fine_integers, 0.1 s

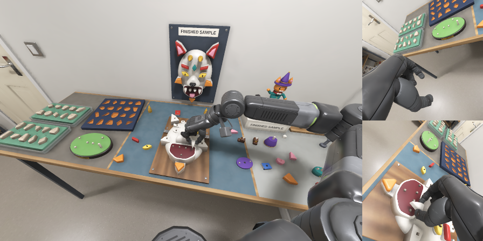R 385 -200 123, 0 0 -100, 53 85 0, 5, tips 15 33 124, 16 60 125, 7 45 62, -10 43 56, -22 42 51. L 273 419 225, 0 0 -100, -100 0 0, 24, tips 15 -20 124, 15 -74 125, 6 -44 74, -10 -40 66, -21 -39 59. Base. Camera 88 -29 551, 69 -27 -68, -35 -94 1
38538,-20041,12346,8650,30180,43,480,1494,3286,12431,1556,6001,12520,667,4530,6235,-998,4265,5588,-2195,4176,5084,27261,41874,22496,22212,-22215,22,2447,1487,-1950,12424,1519,-7429,12505,631,-4366,7433,-999,-4001,6605,-2142,-3909,5939,0,0,0

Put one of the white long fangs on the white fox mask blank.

38511,-20105,10028,8667,30218,240,0,1592,4232,12139,1648,5137,12251,663,4531,6225,-1010,4290,5581,-2128,4093,5128,27265,41859,22495,22214,-22215,28,2445,1460,-1949,12416,1561,-7412,12523,628,-4371,7499,-1005,-4002,6533,-2070,-3864,5948,1,-2,2
